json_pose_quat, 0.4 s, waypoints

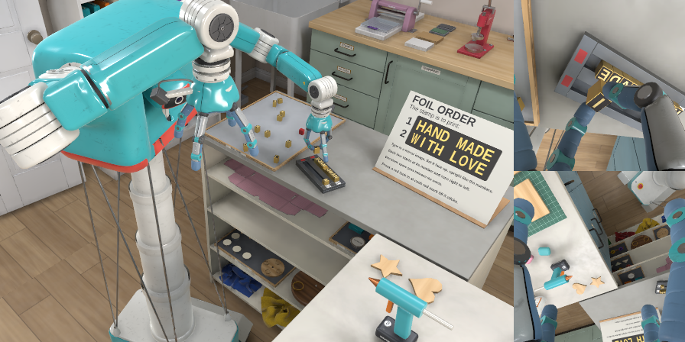R 381 -300 524, 0 0 -100, 0 100 0, 126, tips 0 -73 123, 72 0 123, 0 72 123, -72 0 123. L 409 387 84, 0 0 -100, 83 56 0, 14, tips 0 13 123, 89 0 114, 0 -15 124, -89 0 114. Base. Camera 699 -923 990, -29 74 -61, 93 36 1
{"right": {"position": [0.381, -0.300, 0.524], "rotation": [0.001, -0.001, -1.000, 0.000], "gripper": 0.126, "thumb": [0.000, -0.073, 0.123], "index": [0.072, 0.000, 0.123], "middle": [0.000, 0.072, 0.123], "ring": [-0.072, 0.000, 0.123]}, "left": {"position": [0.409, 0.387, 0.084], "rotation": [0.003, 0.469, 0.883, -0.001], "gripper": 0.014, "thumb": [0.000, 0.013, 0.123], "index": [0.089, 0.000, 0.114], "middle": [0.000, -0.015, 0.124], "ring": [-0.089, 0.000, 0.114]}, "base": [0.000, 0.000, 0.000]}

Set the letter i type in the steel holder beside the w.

{"right": {"rotation": [0.001, 0.000, -1.000, 0.000]}, "left": {"position": [0.451, 0.314, 0.079], "rotation": [0.001, 0.388, 0.922, -0.004], "gripper": 0.000, "thumb": [0.000, 0.009, 0.122], "index": [0.090, 0.000, 0.113], "middle": [0.000, -0.009, 0.122], "ring": [-0.092, 0.000, 0.112]}, "base": [0.000, 0.000, -0.001]}
